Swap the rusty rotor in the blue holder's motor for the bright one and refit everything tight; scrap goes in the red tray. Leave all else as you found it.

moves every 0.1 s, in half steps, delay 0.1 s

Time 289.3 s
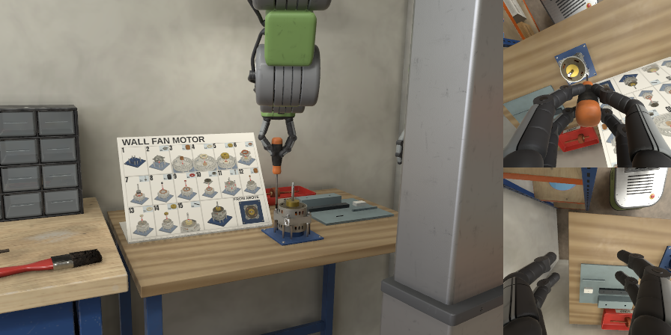C510 R625552575500600500413499451091t518447646i518553647m482553647r482447647e608509503 L520544556500600500402500519007t519512645i518489646m482490646r482512646e518500480

L499504497500616500500i502517492m502517492r502479490
L499504497500616500500i502517492m502517492r502479490
L500504496500614500500i502517493m502517492r502479490
L498504495502614501500i502517493m502517492r502479490
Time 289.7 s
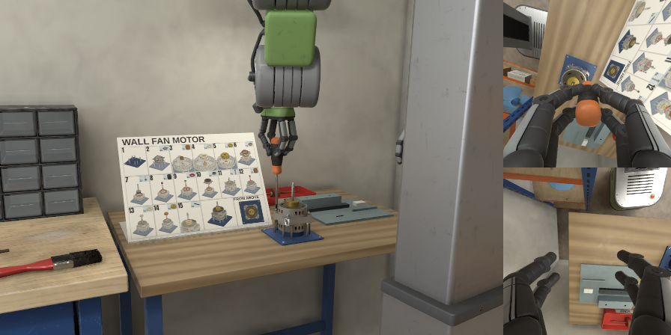C510 R625552575500600500413499451091t518447646i518553647m482553647r482447647e608509503 L520544556500600500448500585007t519512645i518489646m482490646r482512646e518496480

L500504496500614500500i502517492m502517492r502479490
L500504496500614500500i502517492m502517492r502479490
L500504496500614500500i502517492m502517492r502479490
L499504497500614500500i502517492m502517492r502479490
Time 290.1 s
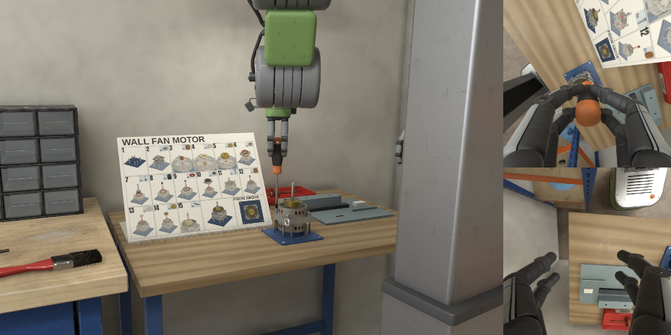C510 R625552575500600500413499451091t518447646i518553647m482553647r482447647e608509503 L520544556500600500527500596007t519512645i518489646m482490646r482512646e518492479

L500504496500616500500i502517492m502517492r502479490
L500504496500614500500i502517492m502517492r502479490e501496498
L500504496500614500500i502517492m502517492r502479490
L500504496500614500500i502517492m502517492r502479490e500498500
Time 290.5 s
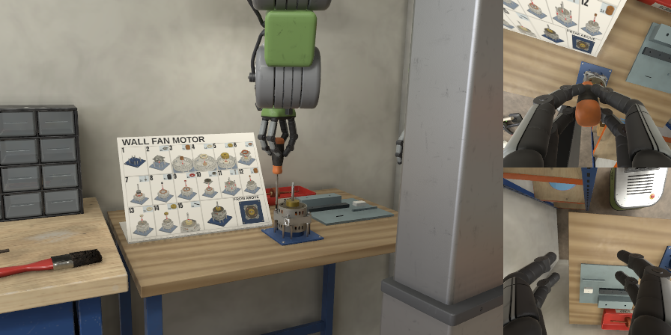C510 R625552575500600500413499451091t518447646i518553647m482553647r482447647e608510503 L520544556500600500589500545007t519512645i518489646m482490646r482512646e518490479

L498504495500604500500i502517492m502517492r502479490
L498504495500578500500i502517492m502517492r502479490
L498500495500548500500i502517492m502517492r502479490
L500492496500524500500i502517492m502517492r502479490
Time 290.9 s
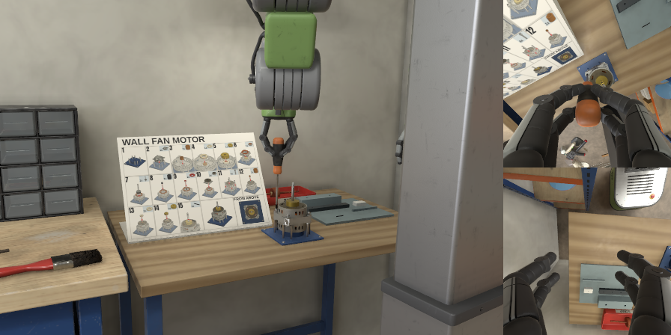C510 R625552575500600500413499451091t518447646i518553647m482553647r482447647e608510503 L520544556500600500598500482007t519512645i518489646m482490646r482512646e518488479

L499486497500492500500i502517492m502517492r502479490
L499486497500442500500i502517492m502517492r502479490
L497492496500404500500i502517492m502517492r502479490
L498498495500390500500i502517492m502517492r502479490
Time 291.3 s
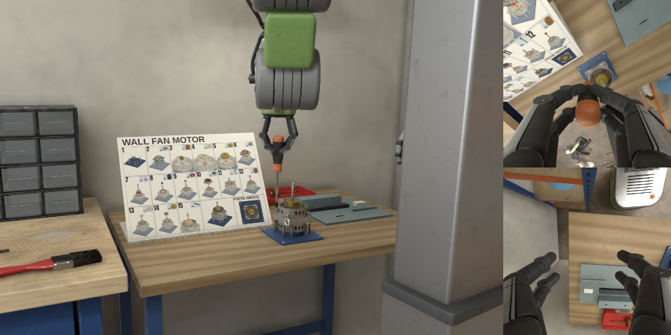C510 R625552575500600500413499451091t518447646i518553647m482553647r482447647e608510503 L520543556500600500600500504007t519513646i518489646m482490646r482512646e518489479

L498498495500388500500i502517492m502517492r502479490
L499498497500388500500i502517492m502517492r502479490
L499498497500388500500i502517492m502517492r502479490
L499498497500388500500i502517492m502517492r502479490
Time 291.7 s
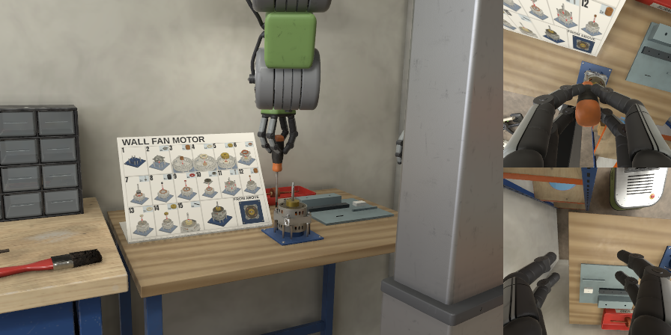C510 R625552575500600500413500451091t518447646i518553647m482553647r482447647e608510503 L520542556500600500565500576007t519513646i518489646m482490646r482512646e518494480

L500498496500388500500i502517492m502517492r502479490
L500498496500388500500i502517492m502517492r502479490
L500498496500388500500i502517492m502517492r502479490
L497498496500388500500i502517492m502517492r502479490
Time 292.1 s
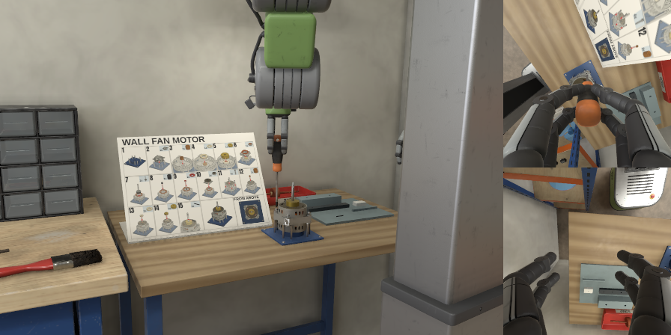C510 R625552575500600500413499451091t518447646i518553647m482553647r482447647e608510503 L520543556500600500487500599007t519513646i518489646m482490646r482512646e518498481

L497498496499388502500i502517492m502517492r502479490
L500498496499388502500i502517492m502517492r502479490
L500498496500388500500i502517492m502517492r502479490
L500498496500388500500i502517492m502517492r502479490
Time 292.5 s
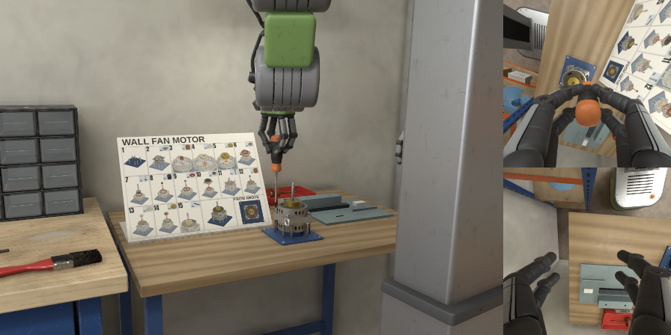C510 R625552575500600500413499451091t518447646i518553647m482553647r482447647e608510503 L520543556500600500418500557007t519513646i518489646m482490646r482512646e518502482

L500498496500390500500i502517492m502517492r502479490
L500498496500390500500i502517492m502517492r502479490e500506504
L499496497500388500500i502517492m502517492r502479490
L499496497500388500500i502517492m502517492r502479490e500500504
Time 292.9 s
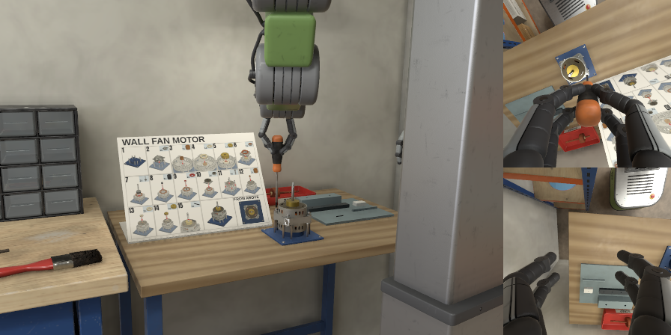C510 R625552575500600500413499451091t518447646i518553647m482553647r482447647e607510503 L520543556500600500402500479007t519513646i518489646m482490646r482512646e518504482

L500498496500388500500i502517492m502517492r502479490e499498502
Re501502503 L500498496500388500500i502517492m502517492r502479490e500494500
L500500496500394500500i502517492m502517492r502479490
L500502496500406500500i502517492m502517492r502479490
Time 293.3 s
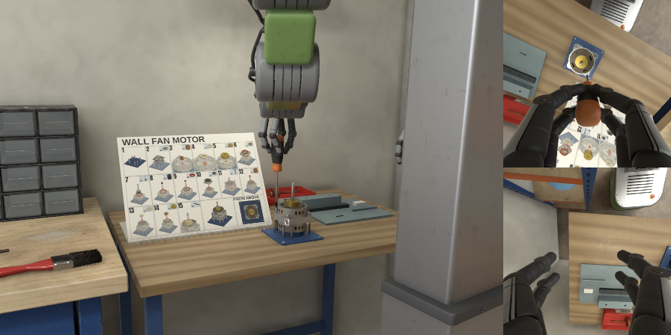C510 R625552575500600500413499451091t518447646i518553647m482553647r482447647e608510503 L520543556500600500449500414007t519513646i518489646m482490646r482512646e518504482

L499504497500428500500i502517492m502517492r502479490
L499508497502464501500i502517492m502517492r502479490
L500512496502502501500i502517492m502517492r502479490
L500508496500540500500i502517492m502517492r502479490
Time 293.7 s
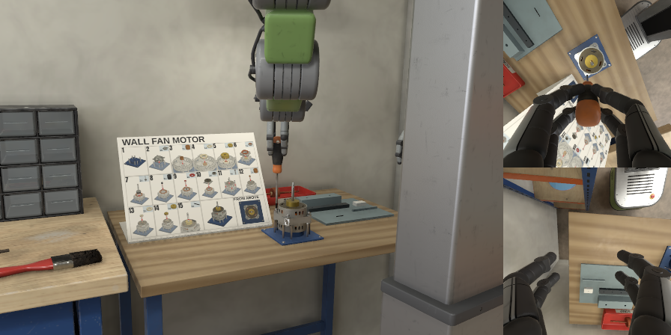C510 R625552575500600500413499451091t518447646i518553647m482553647r482447647e608510503 L520544556500600500488500401007t519513646i518489646m482490646r482512646e518506482

L498504495498554499500i502517492m502517492r502479490
L498504495500534500500i502517492m502517492r502479490
L498504495500512500500i502517492m502517492r502479490
Li502517492m502517492r502479490
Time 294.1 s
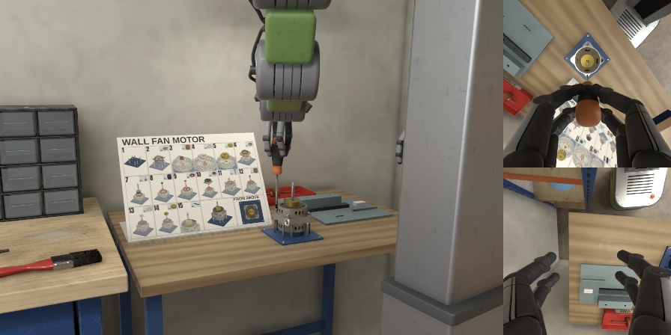C510 R625552575500600500413499451091t518447646i518553647m482553647r482447647e608510503 L521544556500600501463500407007t519512646i518489646m482490646r482512646e518506482

Li502517492m502517492r502479490
R499494497 L499500497500518500500i502517492m502517492r502479490
L500500496500560500500i502517492m502517492r502479490
L498500495500598500500i502517492m502517492r502479490
